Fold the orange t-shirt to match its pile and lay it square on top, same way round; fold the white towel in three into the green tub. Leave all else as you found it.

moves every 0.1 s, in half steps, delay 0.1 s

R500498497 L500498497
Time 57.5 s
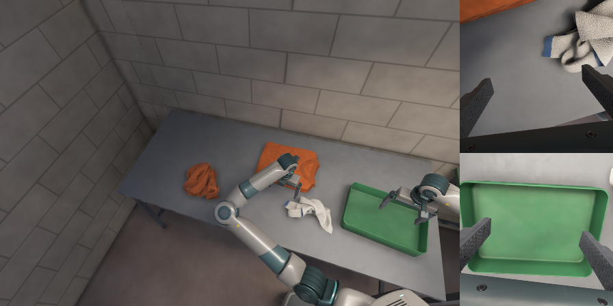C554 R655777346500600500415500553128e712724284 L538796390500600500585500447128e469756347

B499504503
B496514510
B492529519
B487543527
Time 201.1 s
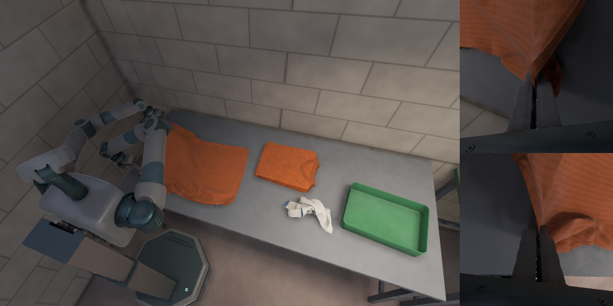C554 R331814442534594504591468475003e388718437 L365814528552585499417551521003e267744474

R471530507 L471528507500500497500e493524493
R483518503500498500500 L482516505
hold
R498502499
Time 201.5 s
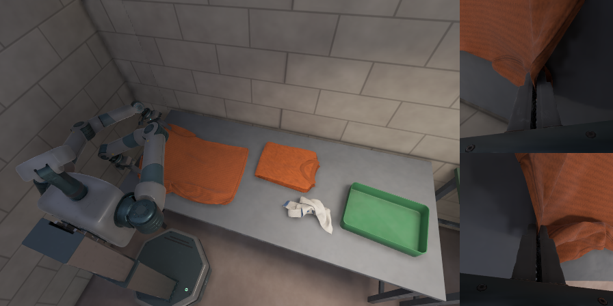C554 R328817442534594504592468475003e385724437 L362817529553585499417552521003e265747472

hold
hold
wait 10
B500504500
B500515500
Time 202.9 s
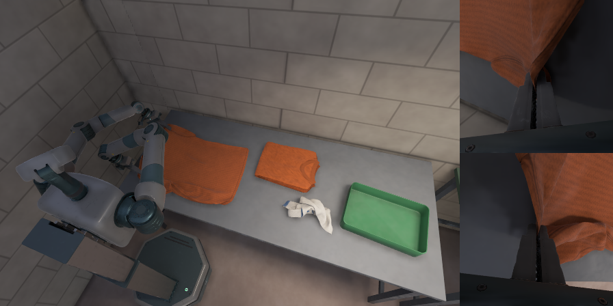C554 R328817443533594504592468475003e384724437 L362817529553585499417552521003e264747473

B500528499
B500534499
B500529500
B500516501
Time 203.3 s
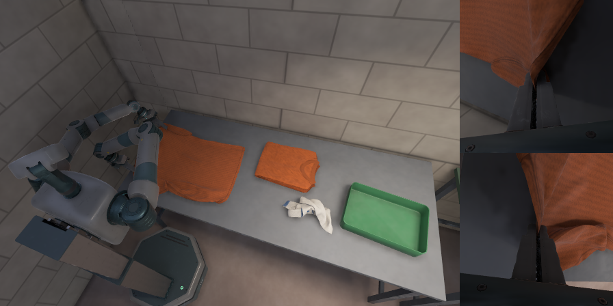C554 R316817447534594504591468475003e373724441 L350817534553585499417552521003e253747477

hold
hold
hold
hold
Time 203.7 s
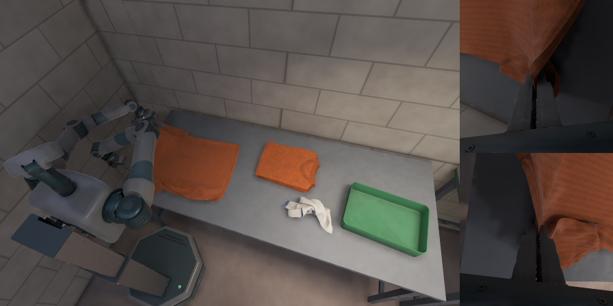C554 R317817446533594504592469475003e374724441 L352817533552585499417551521003e253746477

hold
hold
hold
hold
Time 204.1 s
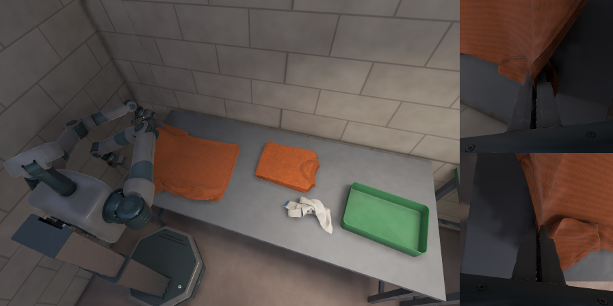C554 R315817447534594504592468476003e372724441 L349817534553585499417552520003e252747477

hold
hold
hold
hold
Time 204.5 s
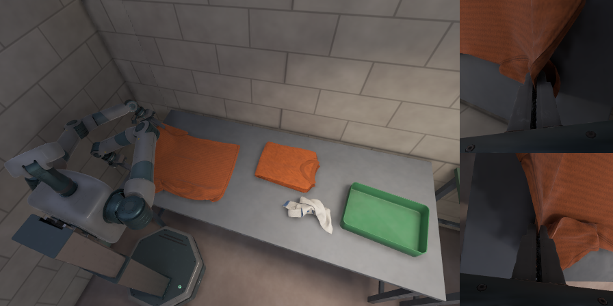C554 R316817447534594504592468475003e373724441 L350817534553585499417552521003e253747477

hold
R502506497 L501504496
R502514497 L501512496
R501530498e502536497 L500526497
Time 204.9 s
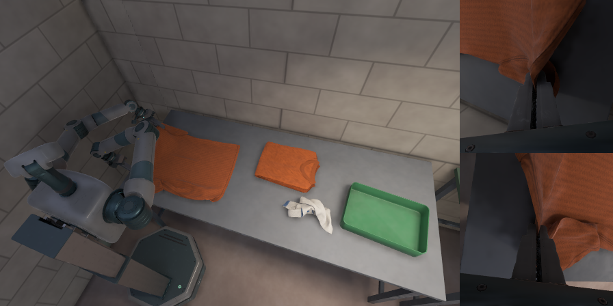C554 R316818447534594504592468475003e373724441 L350818534553585499417552521003e252747477

R498542499e505560493 L498538499
R498552499e499568492 L498548499
R500556497e497564490 L498554499
R501558498e501566488 L498554499
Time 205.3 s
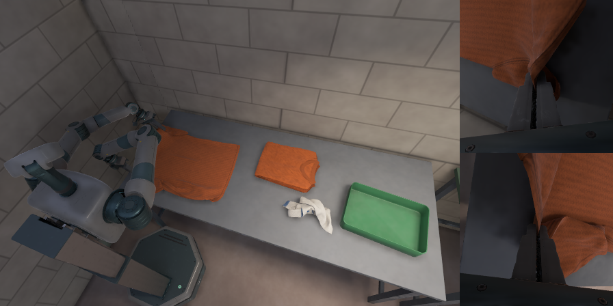C554 R316826447534594503591468475003e373733440 L350826534553585499417552521003e254751476

R500556497e502568487 L497550498
R500548497e502562487 L498542496
R500536497 L500532497
R501522498 L501518498
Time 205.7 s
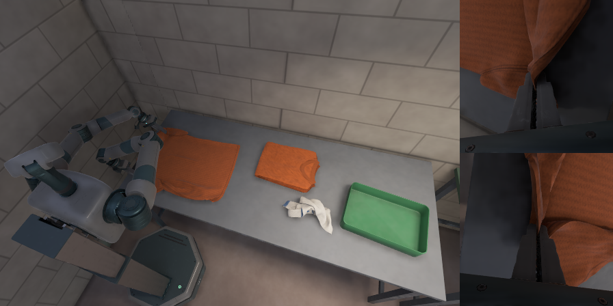C554 R315833447534594503592468475003e373742438 L349832534553585499417552521003e256754475

R501510498
L500502497
hold
hold
R501498498500500500519 L500498497500500500519
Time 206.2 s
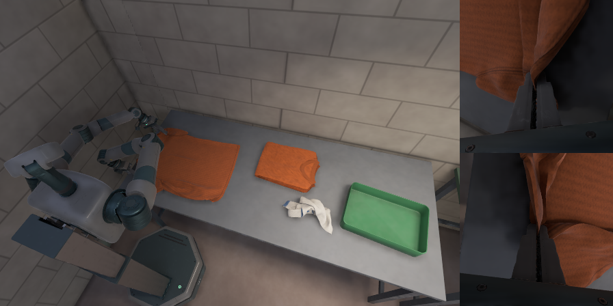C554 R315835447534594504592468475003e373743438 L349833534553585499417552521003e256755475

hold
hold
hold
R501498496
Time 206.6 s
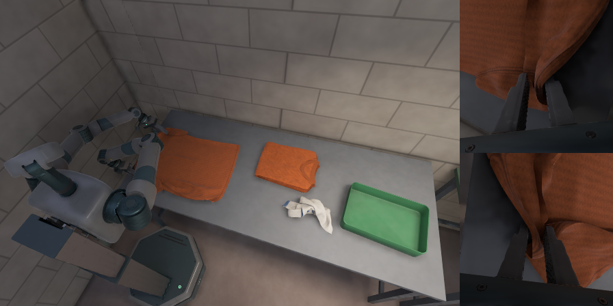C554 R315835447534594504592468475022e373743438 L349833534553585499417552521022e256755475

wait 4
R501498498
hold
R502498501
L501496498
hold
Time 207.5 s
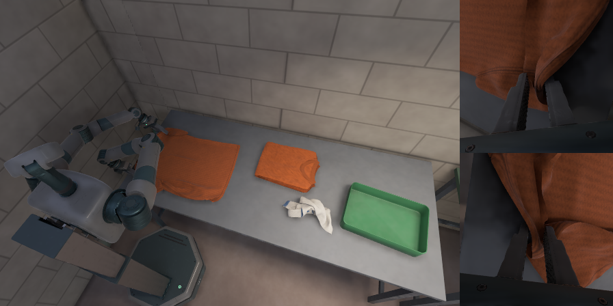C554 R315835447534594504592468475022e373743438 L349833534553585499417552521022e256755475

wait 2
R500498497
R496498499502500504500 L496496499
R487498501504502508500 L487496501
R477498506507504515500 L475496504
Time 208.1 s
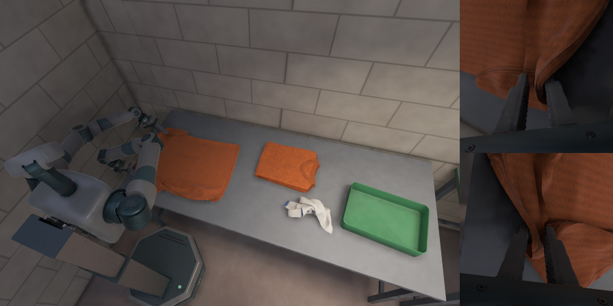C554 R315835448532594504592470475022e373743438 L349833534553585499417552521022e256755475

R467494509509504519500 L464492509
R454480514512504525500 L454478514
R447462516511502530506 L449462518500498500506
R457444516509494529500 L455444512498492503500
